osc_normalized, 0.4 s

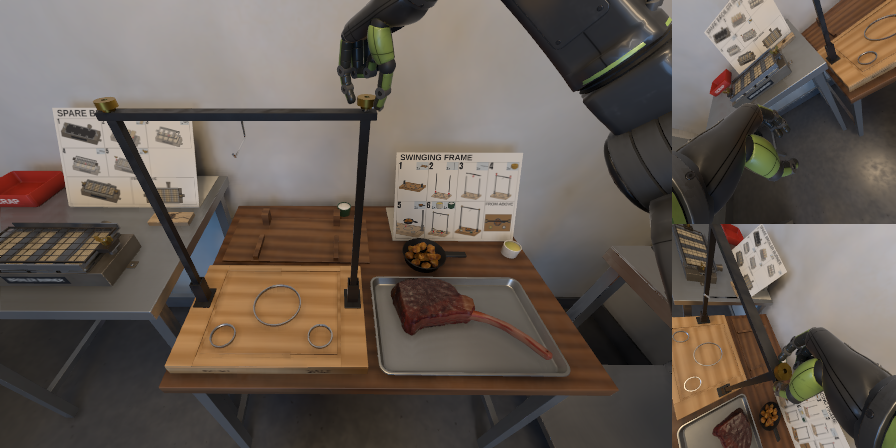R 554 -41 1303, 1 -1 -100, 77 64 0, 20, tips 10 22 124, 20 70 125, 6 44 69, -10 42 61, -21 41 56. L 180 579 1024, -2 -1 -100, -100 -9 2, 42, tips 15 -18 124, 24 -75 125, 7 -76 125, -10 -40 66, -22 -39 60. Base. Head 0 41. Camera 106 2 1436, 76 0 -65, 0 -100 0

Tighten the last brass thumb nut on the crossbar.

[0.000, 0.000, 0.000, 0.000, 0.000, 0.000, 1.00, -0.008, 0.079, 0.001, 0.015, -0.078, -0.009, 0.000, 0.000, 0.000, 0.000, 0.000, 0.000, 0.000, 0.000, 0.000, 0.000, 0.002, -0.001, 0.000, 0.000, 0.000, 0.11, 0.000, 0.000, 0.000, 0.000, 0.000, 0.000, 0.000, 0.000, 0.000, 0.000, 0.000, 0.000, 0.000, 0.000, 0.000, 0.000, 0.000, 0.000, 0.000, 0.000]
